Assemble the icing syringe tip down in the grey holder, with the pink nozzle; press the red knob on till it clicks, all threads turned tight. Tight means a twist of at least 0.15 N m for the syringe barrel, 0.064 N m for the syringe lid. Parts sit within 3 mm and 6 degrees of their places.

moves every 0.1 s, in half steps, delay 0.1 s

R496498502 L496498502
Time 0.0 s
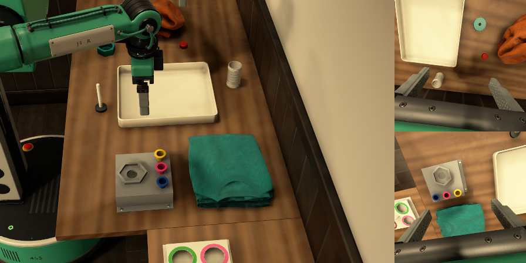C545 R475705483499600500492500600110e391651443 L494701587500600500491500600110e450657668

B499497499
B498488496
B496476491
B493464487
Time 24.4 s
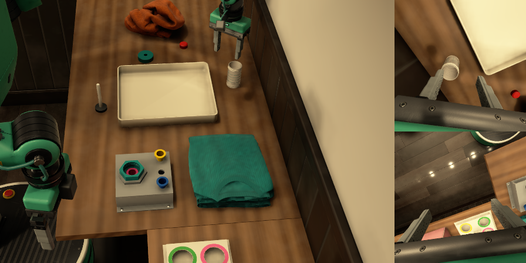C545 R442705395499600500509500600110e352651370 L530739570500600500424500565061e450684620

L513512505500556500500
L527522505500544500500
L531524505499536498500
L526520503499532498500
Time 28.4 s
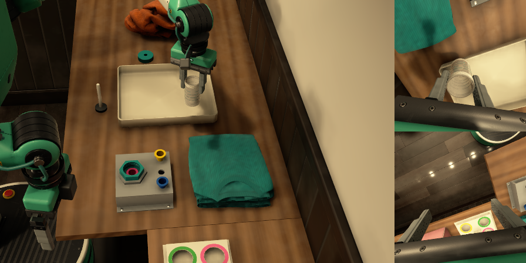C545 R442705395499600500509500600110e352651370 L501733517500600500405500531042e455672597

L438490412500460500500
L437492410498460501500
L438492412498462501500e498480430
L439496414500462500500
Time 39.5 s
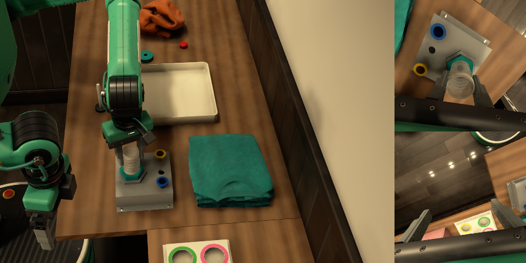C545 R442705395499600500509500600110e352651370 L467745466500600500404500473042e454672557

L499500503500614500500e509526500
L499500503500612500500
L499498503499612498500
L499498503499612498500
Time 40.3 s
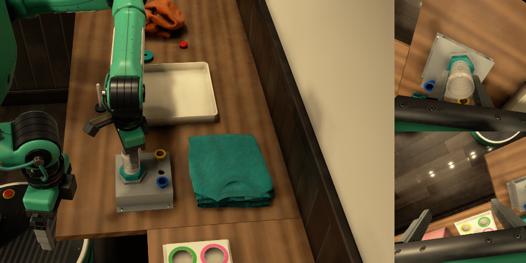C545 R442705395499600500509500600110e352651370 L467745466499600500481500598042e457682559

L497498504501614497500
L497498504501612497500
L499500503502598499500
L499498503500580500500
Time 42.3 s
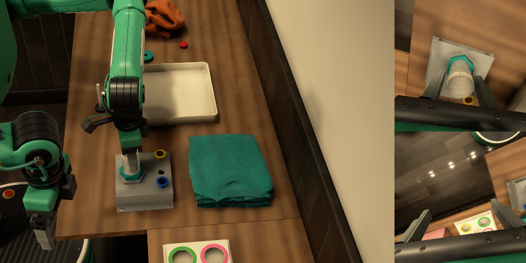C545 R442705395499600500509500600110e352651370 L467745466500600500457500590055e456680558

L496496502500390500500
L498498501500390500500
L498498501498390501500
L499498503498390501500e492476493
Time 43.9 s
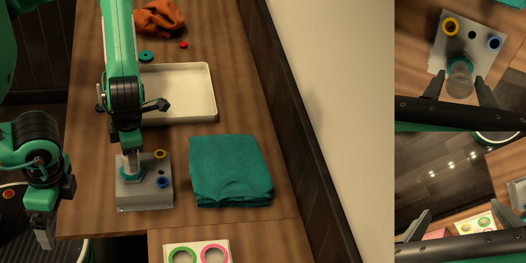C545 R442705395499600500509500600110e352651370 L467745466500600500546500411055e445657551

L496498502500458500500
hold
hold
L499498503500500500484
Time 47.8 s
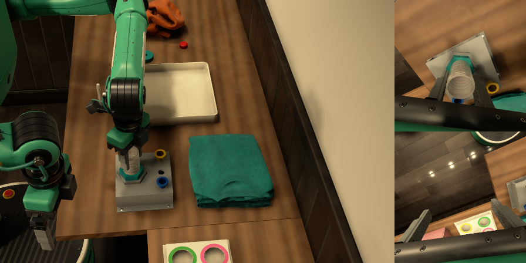C545 R442705395499600500509500600110e352651370 L467746466500600500555500584043e458685559

L498502505500518500500
L498500505500510500500
hold
hold
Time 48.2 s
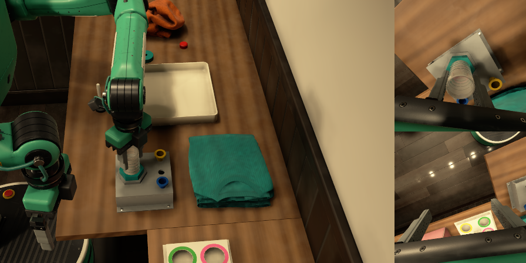C545 R442705395499600500509500600110e352651370 L467746466500600499561501579042e458686559

L497500504502498499500
L499502503502492499500
hold
L499504503
hold
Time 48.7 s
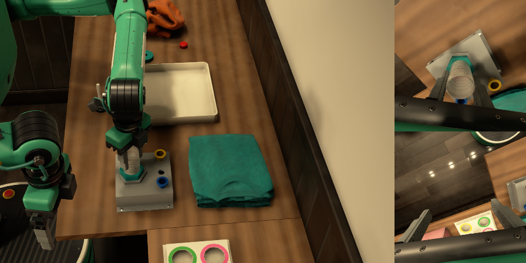C545 R442705395499600500509500600110e352651370 L468746466500600500558500581042e458686558

L497506504499498498514
hold
L498502501
L498496501500500500500
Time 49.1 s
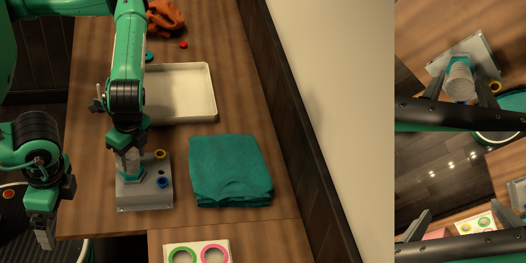C545 R442705395499600500509500600110e352651370 L468747466500600500557500582056e458686558

L496494502
L496486502
L497472504
L499446503500498500500
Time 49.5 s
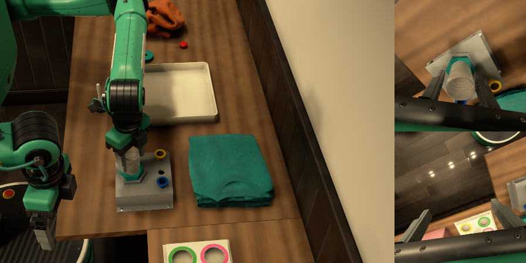C545 R442705395499600500509500600110e352651370 L467745466500600500557500582056e457685558

L496426506500494500500
L487416524500482500500
L478418546500470500474
L467436571500464500500e496454566
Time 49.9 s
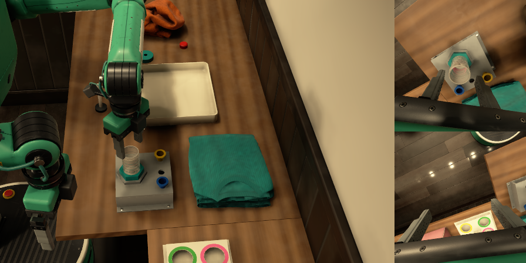C545 R442705394499600500509500600110e352651370 L466730468500600500550500587056e456676563

L460456588500464500500e496460584
L458476598500464500500
L456488599500462500500
L454498599500462500500
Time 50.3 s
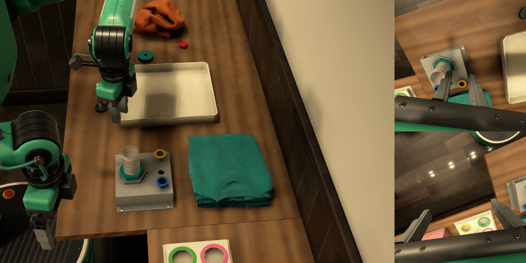C545 R442705395499600500509500600110e352651370 L458722487501600500525500597030e455669582

L454504599501464502500
L454510599501464502500e482492593
L456516599500462500500e477494595
L455520597500462500500e474500594
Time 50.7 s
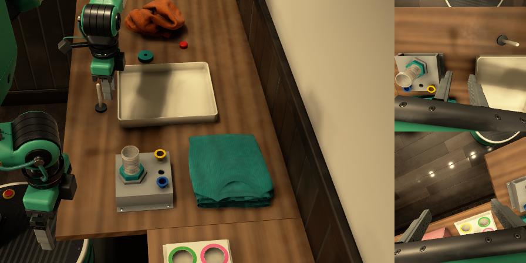C545 R442705395499600500509500600110e352651370 L449723507501600500498500600030e451667603

L455524597501464502500e472506589
L457530596501464502500e469510588
L460536592501464502500e466516587
L465540579500466500500e469520575
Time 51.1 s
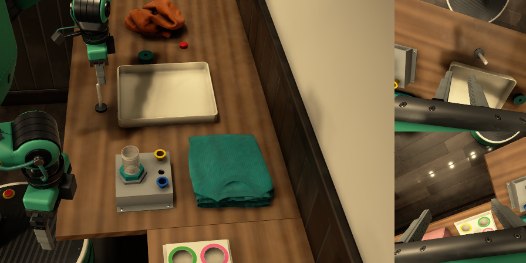C545 R442705395499600500509500600110e352651370 L441729527501600500471500596030e445669622

L470542563500472500500e476522556
L482538537500482500500e489520532
L493530514
L498516501
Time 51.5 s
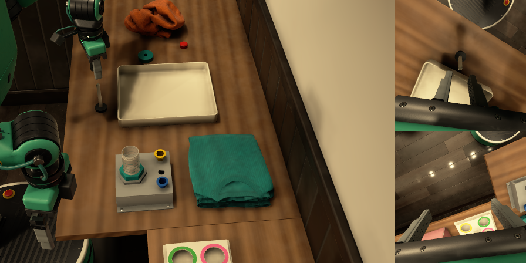C545 R442704395499600500509500600110e352651370 L436738538501600499455501589030e441673630

hold
hold
L497498504
L499500503
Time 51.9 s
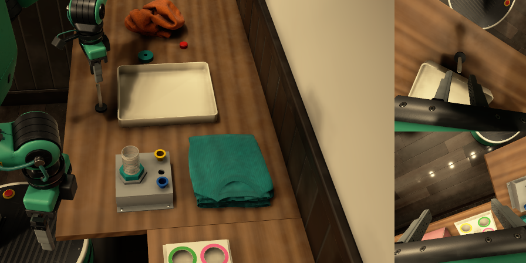C545 R442705395499600500509500600110e352651370 L436739537500600500455500589030e442673630

L500510500500498500500
L499524498
L499536498500500500500
L498542501
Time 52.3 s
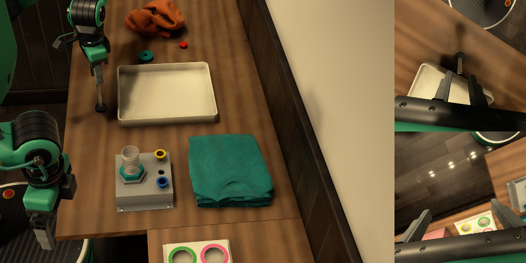C545 R442705395499600500509500600110e352651370 L436742537500600500454500589030e443676629

L498540501
L498530501
L499516503
L497504504
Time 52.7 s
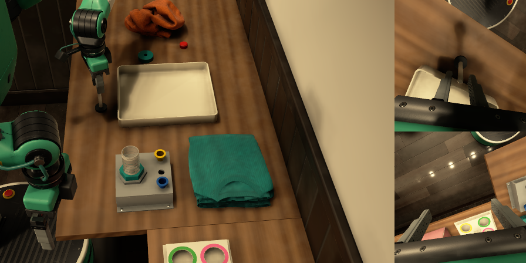C545 R442705395499600500509500600110e352651370 L436750537500600500455500589030e445679628

hold
L496498502500500500478
hold
hold
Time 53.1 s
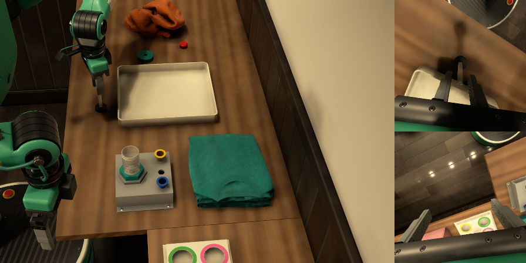C545 R442705395499600500509500600110e352651370 L436750537500600500455500589017e445679628

hold
L499498503500500500497
L498488501500498500500e497488499
L499472498500494500500
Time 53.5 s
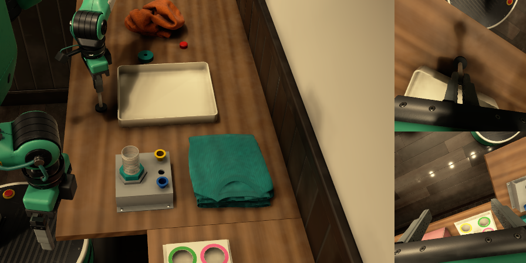C545 R442705395499600500509500600110e352651370 L436750537500600500454500589009e445679628

L502450490500484500500
L508432479499474498500
L517424461499468498500
L522426445500464500500e508450447
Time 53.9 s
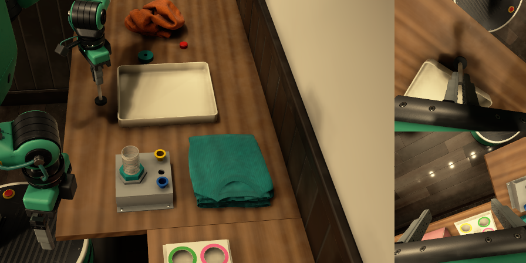C545 R442705395499600500509500600110e352651370 L438737532501600500440500580009e444671624

L528432433498462501500e509450436
L531438425498462501500e512456428
L534446422500464500500e513462421
L533452420500464500500e511466417
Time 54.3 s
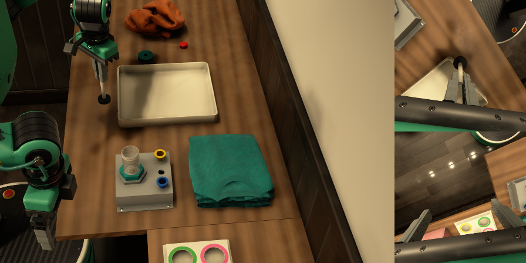C545 R442705395499600500509500600110e352651370 L445724516500600500421500561009e446661609

L534458419500462500500
L535460417497462499500
L536464414497464499500
L536468414499464498500
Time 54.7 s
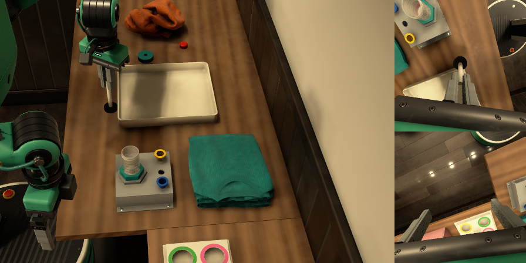C545 R442705395499600500509500600110e352651370 L453716498500600500407500537009e448656591

L536474414500462500500
L538478413500462500500e496488404
L539482410499464498500
L536488414499464498500
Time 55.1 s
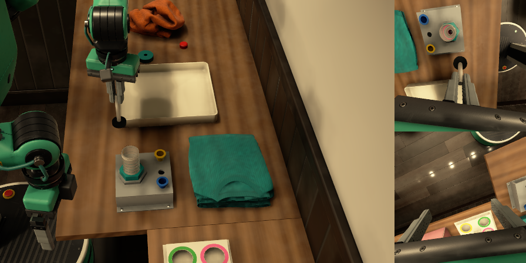C545 R442705395499600500509500600110e352651370 L461711479499600501401499510009e447653571

L531502425499468498500
L524514444497474499500
L515522471497484499500
L505522493
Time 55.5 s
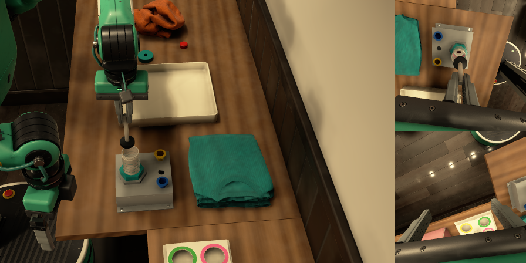C545 R442705394499600500509500600110e352651370 L467713466499600500400500491009e446656557

L499512503
hold
hold
hold
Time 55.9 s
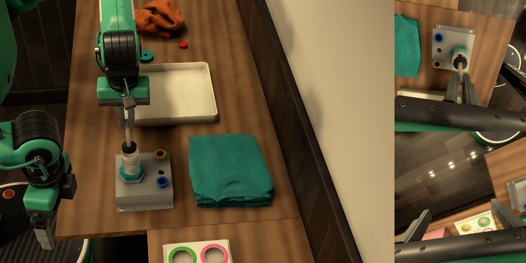C545 R442705395499600500509500600110e352651370 L467715466500600500400500491009e447656557

L499508503
L502516504
L500522504
L499526503
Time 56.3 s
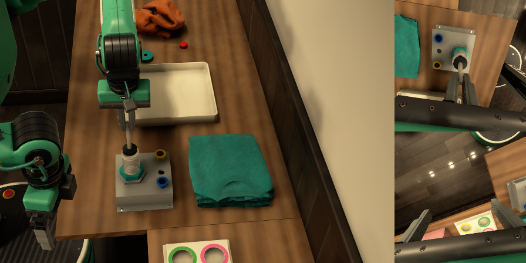C545 R442705395499600500509500600110e352651370 L467718466500600500400500491009e447658557

L496542502
L498556501
L499562503
L499560503e509524491
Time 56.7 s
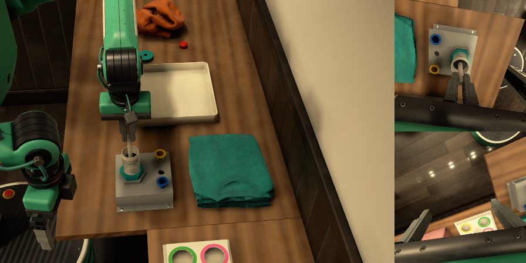C545 R442705395499600500509500600110e352651370 L467729466500600500400500491009e450663557

L497546504
L497528504
hold
L499500503
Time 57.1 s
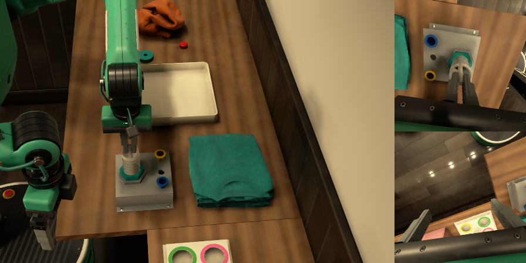C545 R442705395499600500509500600110e352651370 L467736466500600500400500491009e451665557

hold
hold
L496498502500500500514
hold
hold
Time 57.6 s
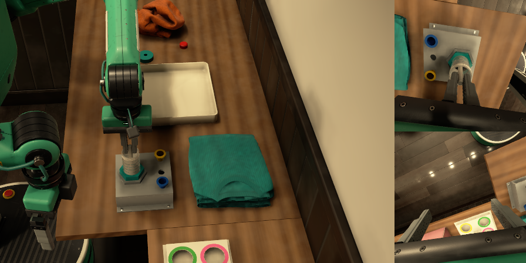C545 R442705395499600500509500600110e352651370 L467737466500600500400500491023e451665557

hold
L499496503
L499486503
L497474504
L497464512500496500500
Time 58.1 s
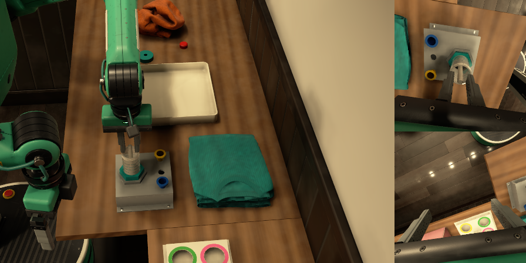C545 R442705395499600500509500600110e352651370 L467734466500600500400500491023e450664557

L497462526500494500540
L497468555500490500540
L496480584500486500540
L496490604500482500526
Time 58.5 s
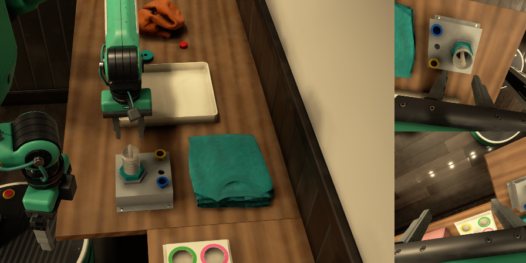C545 R442705395499600500509500600110e352651370 L467728476500600500401500484063e450659568

L495496611500480500500e494480598
L494500614500480500500e490482600
L494502614500480500500e487488602
L494506614500480500500
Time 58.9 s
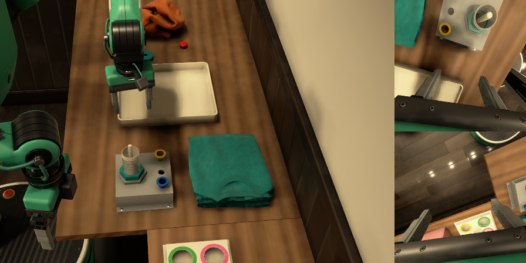C545 R442705395499600500509500600110e352651370 L467728500500600500405500469070e448655590

L496508613502482499500
L497510614502482499500
L496510613500480500500e469506597
L494512614501480502500e464508595
